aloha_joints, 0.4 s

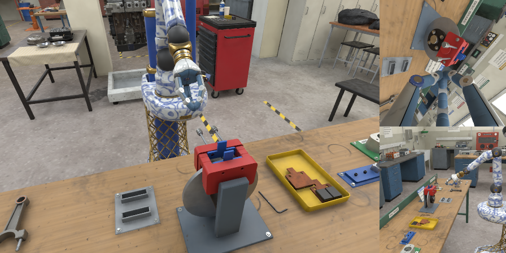R joints 1 -3 -2 133 3 -5 -2, 555 -24 296, 82 -4 -57, 57 -4 82, 0, tips 0 -8 147, 6 4 148, -7 4 147. Torso joints 521. Base. Camera 1099 -190 608, -79 22 -56, 28 96 -1
[0.017, -0.053, -0.029, 2.321, 0.049, -0.087, -0.039, 0.00, 0.000, -0.008, 0.147, 0.006, 0.004, 0.148, -0.007, 0.004, 0.147, 0.521, 0.000, 0.000, 0.000]

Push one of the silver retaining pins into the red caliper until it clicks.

[0.015, -0.030, -0.030, 2.329, 0.045, -0.118, -0.033, 0.00, 0.000, -0.003, 0.144, 0.000, 0.002, 0.145, -0.001, 0.001, 0.144, 0.521, 0.000, 0.000, 0.000]
